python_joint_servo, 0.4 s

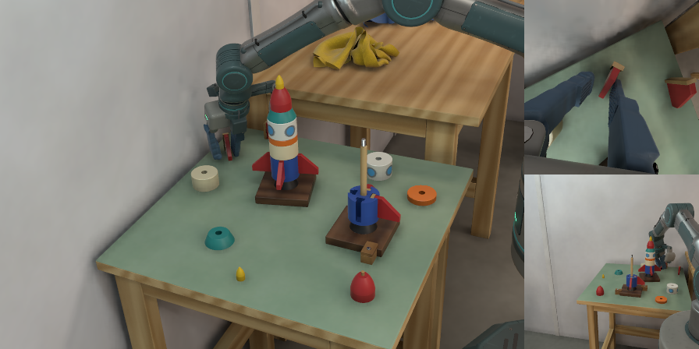R joints -12 61 59 -22 52 -108, 793 90 19, 23 -25 -94, -74 -68 0, 29. Torso joints 80. Base. Camera 151 1320 823, 36 -77 -54, -92 -38 -7
arm.servo_j([-0.212, 1.064, 1.029, -0.385, 0.903, -1.883])
arm.gripper.move(0.029)
torso.move(0.080)
base.move(0.000, 0.000, 0.000)

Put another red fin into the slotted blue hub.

arm.servo_j([-0.216, 1.079, 0.999, -0.383, 0.920, -1.887])
arm.gripper.move(0.018)
